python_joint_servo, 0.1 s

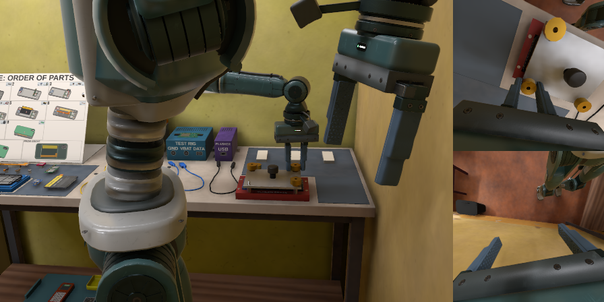R joints 12 133 -15 141 127 -68 28, 223 -331 337, -17 2 -98, -1 100 2, 110. L joints 19 53 -36 100 54 -85 109, 396 340 53, 0 -1 -100, -98 17 0, 28. Torso joints 504. Base. Camera 1 -751 500, 18 93 -33, 98 -20 -3
right.servo_j([0.210, 2.318, -0.256, 2.455, 2.216, -1.186, 0.491])
right.gripper.move(0.110)
left.servo_j([0.325, 0.930, -0.621, 1.742, 0.943, -1.486, 1.897])
left.gripper.move(0.028)
torso.move(0.504)
base.move(0.000, 0.000, 0.000)

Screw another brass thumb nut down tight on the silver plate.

right.servo_j([0.211, 2.319, -0.256, 2.454, 2.216, -1.187, 0.490])
left.servo_j([0.380, 0.969, -0.710, 1.744, 0.978, -1.446, 1.381])
left.gripper.move(0.024)
base.move(0.000, 0.000, -0.001)
